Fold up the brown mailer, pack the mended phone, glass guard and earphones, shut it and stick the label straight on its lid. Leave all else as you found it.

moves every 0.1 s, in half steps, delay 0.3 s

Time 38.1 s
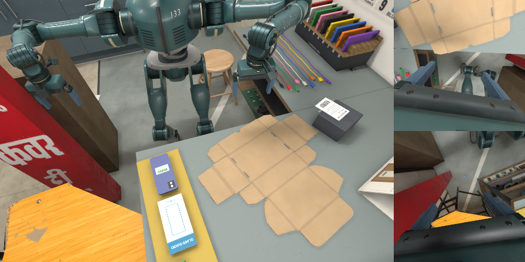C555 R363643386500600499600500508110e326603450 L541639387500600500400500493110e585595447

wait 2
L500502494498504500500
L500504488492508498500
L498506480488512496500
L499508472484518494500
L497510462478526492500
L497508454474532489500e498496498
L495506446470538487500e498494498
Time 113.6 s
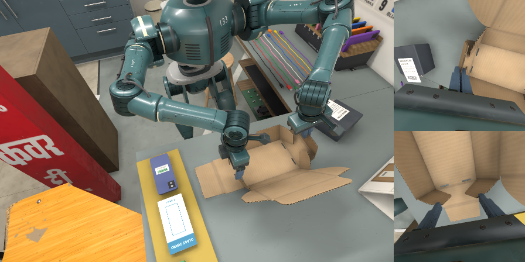C555 R521664328501600498530498404086e449601349 L583653349525596508408526471002e600584411

hold
R502536506506498502494
hold
R502532504506498502494
hold
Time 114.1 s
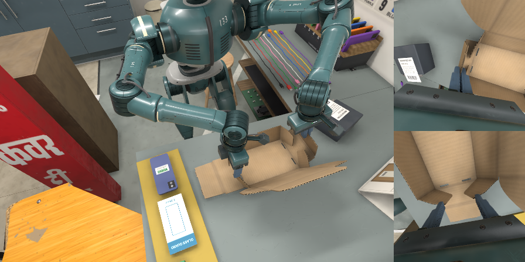C555 R521665328501600497529497404066e449601349 L583653350525596508408527471002e600584411

R504530504506498502494 L510504498496500510500
L520508500494500522500
R504526504504500502494 L526510501489500530500
L526514501489500532500
R502522502502498500494 L524510500489500532500
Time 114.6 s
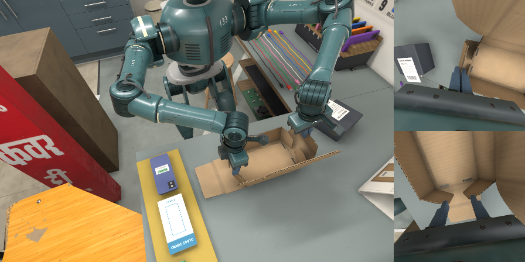C555 R521666329501600499530498404050e449601349 L584654350521598506407521471002e604585414

L524510502489500532510
R502518502502498500494 L522508502491500528509
L518510502494498522518
L514508502494498520500
L514508502494500520520
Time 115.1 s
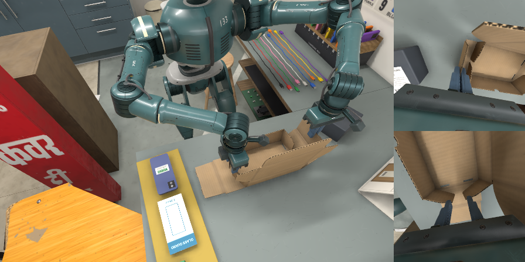C555 R521667329500600499530499404031e449602349 L591656351491600497405491471009e615592425

L516500502494500518500
L518486504496500516513e512502520
L524470506498496514500
L532458509500492512504
L536478513504486514500
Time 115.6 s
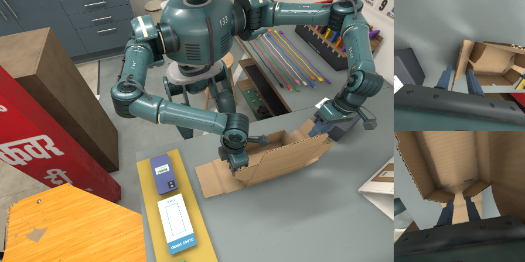C555 R521667329500600499530499405029e449602349 L594657352474596491408472471038e620596431

L540508515506480516500
L538528515506476516500
L536530513506476516500
L526522509504482512500
hold
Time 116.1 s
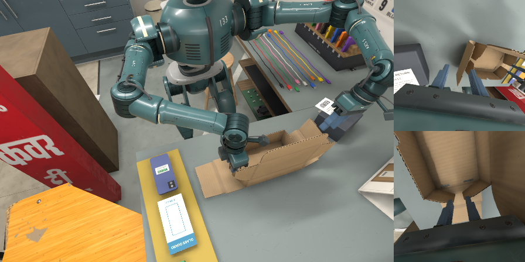C555 R521667329501600499530499405029e449602349 L603652355462592489417461460047e623598437

hold
hold
L490526496496498506504
L480550494492498514507
L472552491488500522500
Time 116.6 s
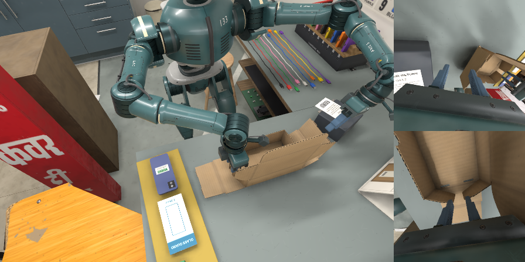C555 R521667329501600499530499405029e449602349 L607655357457589486424456451047e624600438

L464536487485502526504
L458518485481504530500e504528504
L452506483479508532504
L450502483479510526500
L446504481480512516500
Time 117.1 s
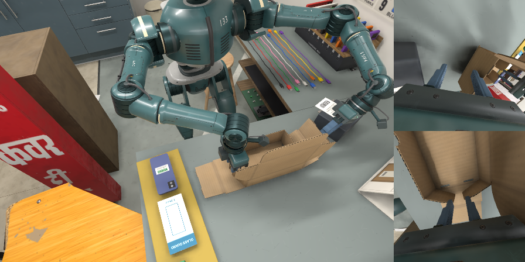C555 R521667329501600499530499405029e449602349 L600665355443579478433440456058e625609440

L442506481480514498500
L440510481480514482495
L440512481483514474500
L444512483489510470495
L454512487499504466495
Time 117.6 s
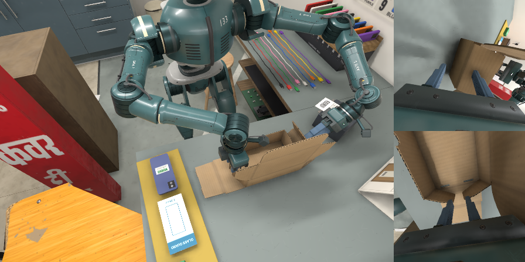C555 R521667329501600499530499405029e449602349 L586665350431567471438425477062e624613439

L466510491507498462495
L480510490505494462497e483450468
L492512490501494462494e481446470
L502514488495494462500e482456476
L506518484489492462497e482464478
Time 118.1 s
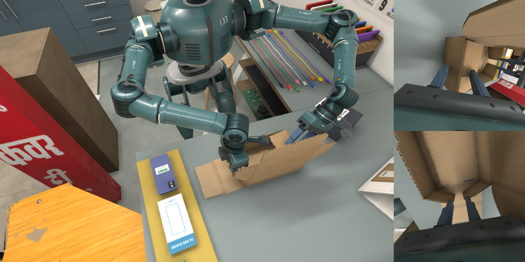C555 R521667329501600499530499405029e449602349 L574667347452582471418446483050e621604432

L508524482483490464500e482468480
L508524482481490466500
L510526482483490466500
L510524482483488466495
L508524484483486468500e481514468
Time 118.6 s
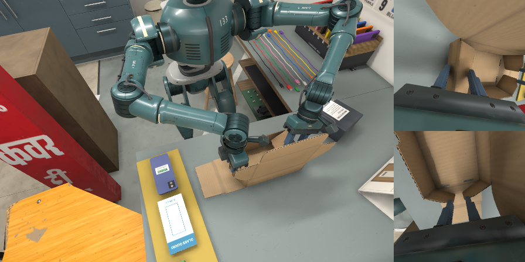C555 R521667329501600499530499405029e449602349 L574671344484590460405474480042e617594426

L506520484485486470500e485528470
L506512488490490482500
L504504494496496492500
hold
hold
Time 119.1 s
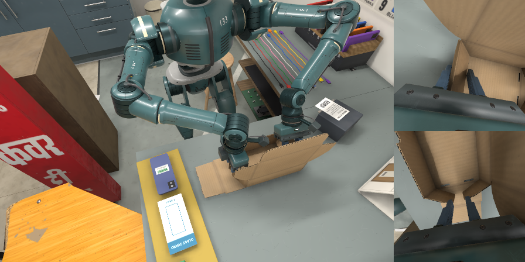C555 R521667329500600499530499405029e449602349 L576676340515583447404499471037e612596419

hold
hold
hold
L502500500
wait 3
L514500502502502490493
L524498504502504480500
L520496504505502474500
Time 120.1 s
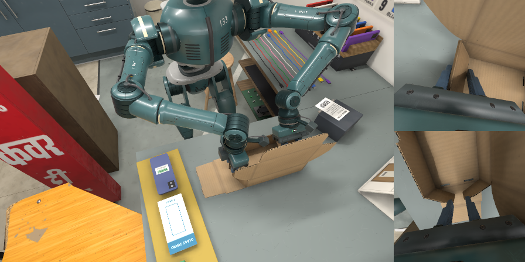C555 R521667329501600499530499405029e449602349 L577676340517583446404500470037e612596419

L516494504507500474493
L510496500504500482500
L504502498500500492493
L502504498
L498504498500500498493
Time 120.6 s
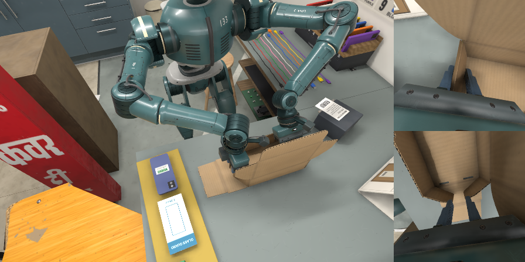C555 R522668329501600499530499405030e449602349 L581674341530581449405518473027e609593416

hold
L496504498500500496493
L496506498
hold
hold
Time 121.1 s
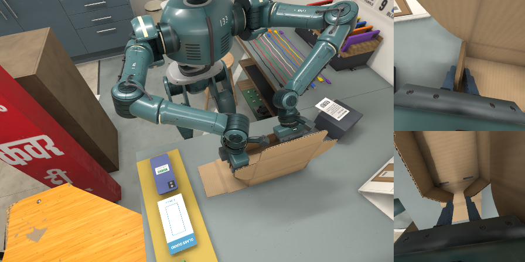C555 R522668329501600499530498405030e449602349 L581674341529581449405517473018e610593417

L494506498500498496493
L494506498500498496497
R500510502 L494512498
L494520498500500498500
L494526498
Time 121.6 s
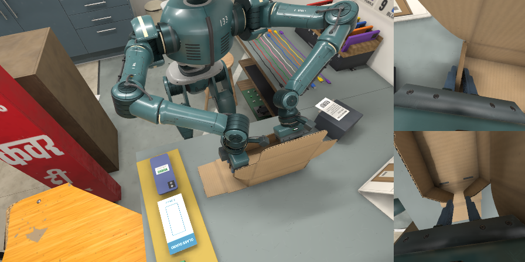C555 R522668329501600499530498405029e449602349 L581674341529581449405516472016e610593417

L494528498
L492528498
L492534498502500496509
R498512502504500502500 L492536498
L492536498502498498509
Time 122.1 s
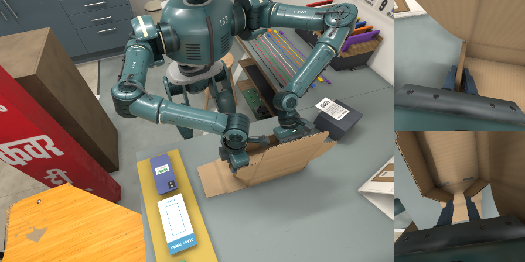C555 R522667329501600498530498405030e449602349 L582677341529580448405516473017e610595417

L492532498
L492530498500500498509
hold
L492526496498502498509
hold
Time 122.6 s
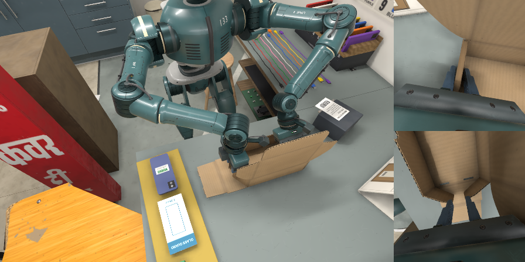C555 R522667329501600499530499405030e449602349 L582678341529581450406517472020e609596416

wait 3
L492526496498500498505
L492528496
L492528496498500498505
L492528496498502498505
hold
